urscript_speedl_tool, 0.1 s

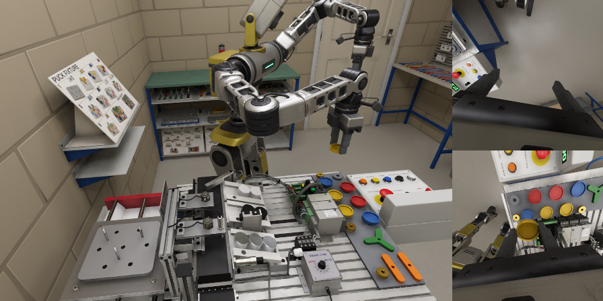R 339 435 703, 0 100 0, 16 0 -99, 45. L 526 323 1083, 0 100 0, 53 0 85, 110. Base. Camera 1485, -2 53 85, 100 4 0

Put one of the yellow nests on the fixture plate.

speedl(in_tool([-0.197, 0.130, -0.029, -0.01, 0.02, -0.30]), a=5) # right
rq_move(172) # right
speedl(in_tool([0.000, 0.000, 0.000, 0.00, 0.00, 0.00]), a=5) # left
rq_move(0) # left
set_base([0.000, 0.000, 0.00])
